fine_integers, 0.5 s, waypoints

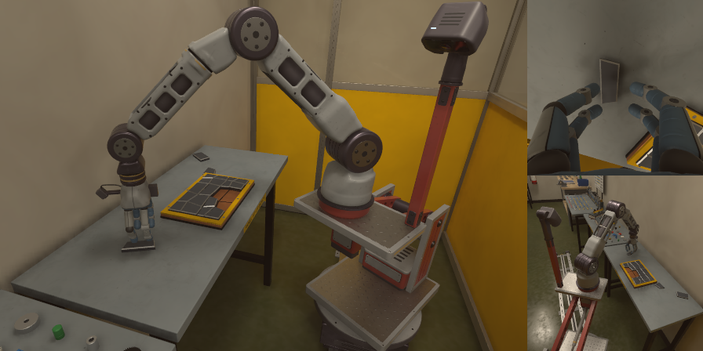R 849 -251 49, -1 -1 -100, -46 -89 1, 42, tips 18 -29 147, 18 29 147, -18 28 147, -18 -28 146. Base. Camera 1051 476 546, -59 -68 -43, -76 65 2
84854,-25077,4864,30399,-7378,-82,4178,1841,-2878,14658,1842,2900,14682,-1842,2837,14673,-1842,-2843,14644,0,0,0

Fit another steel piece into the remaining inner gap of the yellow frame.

86376,-24791,3253,30258,-8665,109,4183,1841,-2837,14654,1842,2926,14681,-1842,2825,14678,-1842,-2803,14655,-4,-1,1
